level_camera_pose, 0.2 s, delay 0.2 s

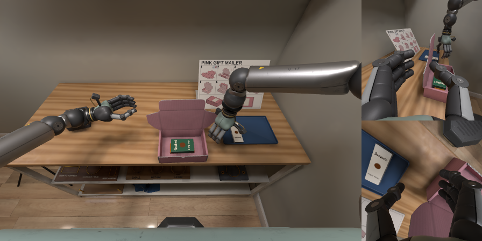R 195 598 404, 0 100 1, -76 1 -65, 69, tips 0 -44 145, 23 42 147, 0 42 147, -23 42 147. L -213 468 455, 96 0 29, 29 1 -96, 30, tips 0 25 145, 23 -23 147, 0 -23 147, -23 -23 147. Base. Camera 724, 0 78 63, 100 0 0
R549650351500600501424501435069t500500500i500500500m500500500r500500500 L447617364596500529529501404030t500500500i500500500m500500500r500500500 B500500500

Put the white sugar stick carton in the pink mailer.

R569655369500600500402500480067t500501500 L447617364596500529529501404031m500499500
